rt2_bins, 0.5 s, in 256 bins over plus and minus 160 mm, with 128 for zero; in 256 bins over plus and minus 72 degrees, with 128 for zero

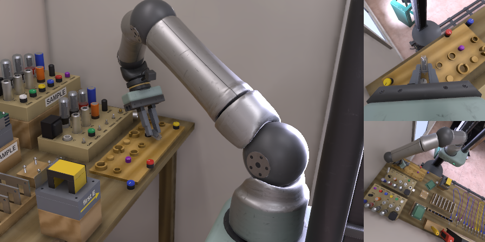R 433 -332 42, -46 31 -83, 52 86 3, 17. Camera -54 745 660, 31 -84 -44, -93 -36 3

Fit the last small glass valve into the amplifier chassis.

0 177 166 182 135 72 145 254
